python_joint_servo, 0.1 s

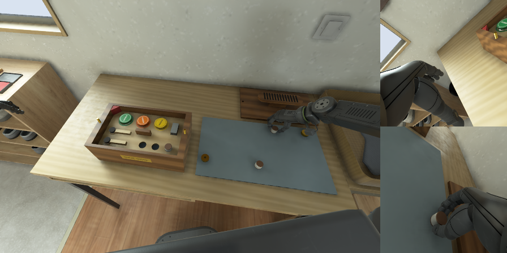R joints 71 72 -108 76 139 -32 -74, 481 -434 900, 0 0 -100, 73 68 0, 25, tips 13 21 104, 19 58 106, 6 59 105, -8 34 55, -18 33 50. L joints 125 86 -132 93 100 -46 -13, 500 479 1091, 0 0 -100, -97 26 0, 81, tips 13 10 103, 18 -89 104, 3 -90 105, -11 -90 102, -24 -88 86. Torso joints 835. Base. Head -9 54. Camera 125 -11 1495, 57 -9 -81, -15 -99 0
right.servo_j([1.236, 1.265, -1.876, 1.329, 2.426, -0.561, -1.297])
right.gripper.move(0.025)
right.move_thumb(0.013, 0.021, 0.104)
right.move_index(0.019, 0.058, 0.106)
right.move_middle(0.006, 0.059, 0.105)
right.move_ring(-0.008, 0.034, 0.055)
right.move_little(-0.018, 0.033, 0.050)
left.servo_j([2.178, 1.502, -2.300, 1.616, 1.741, -0.809, -0.227])
left.gripper.move(0.081)
left.move_thumb(0.013, 0.010, 0.103)
left.move_index(0.018, -0.089, 0.104)
left.move_middle(0.003, -0.090, 0.105)
left.move_ring(-0.011, -0.090, 0.102)
left.move_little(-0.024, -0.088, 0.086)
torso.move(0.835)
base.move(0.000, 0.000, 0.000)
head.move(-0.150, 0.948)

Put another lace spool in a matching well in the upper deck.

right.servo_j([1.236, 1.265, -1.877, 1.329, 2.425, -0.560, -1.296])
right.gripper.move(0.018)
right.move_thumb(0.013, 0.026, 0.104)
right.move_index(0.019, 0.052, 0.106)
right.move_middle(0.006, 0.055, 0.106)
right.move_ring(-0.008, 0.034, 0.056)
head.move(-0.147, 0.947)
